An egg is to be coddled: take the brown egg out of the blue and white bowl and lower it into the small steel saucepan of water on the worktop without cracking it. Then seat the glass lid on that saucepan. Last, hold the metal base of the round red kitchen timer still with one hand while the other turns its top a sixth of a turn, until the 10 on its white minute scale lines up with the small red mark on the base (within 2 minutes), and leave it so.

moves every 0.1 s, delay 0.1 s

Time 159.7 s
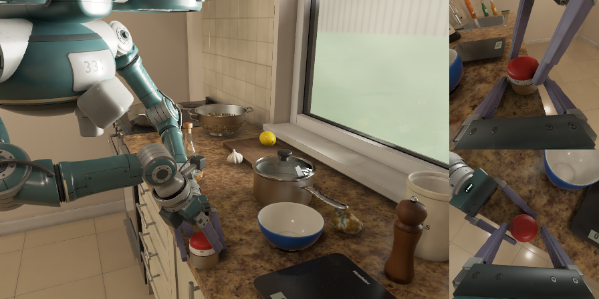C520 R488614413530589535575500434073e419555371 L489621411529540413405500468076e454567506

hold
hold
hold
R500499500500500500460 L500500500500500500460
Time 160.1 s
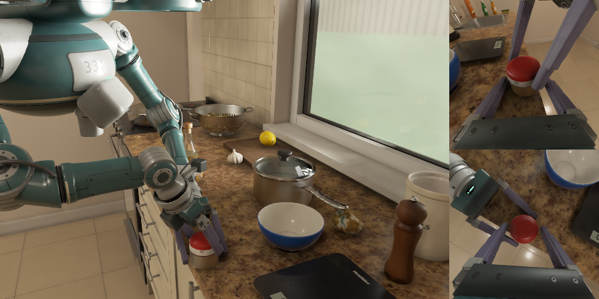C520 R488614413530589535575500434073e419555371 L489621411529541413405500468076e454567506

R500500500500500500460 L500500500500500500460
R500500500500500500460 L500500500500500500460
hold
R500500500500500500460 L500500500500500500460
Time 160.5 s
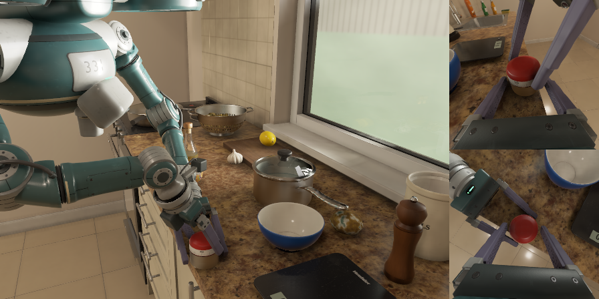C520 R488614413531589535575500434065e419555371 L489621411529541413405500468068e454567506

R500500500500500500460 L500500500500500500460
R499500500500500500490 L500500500500500500490
R499500500500500500490 L500500500500500500490
R499500500500500500490 L500500500500500500490
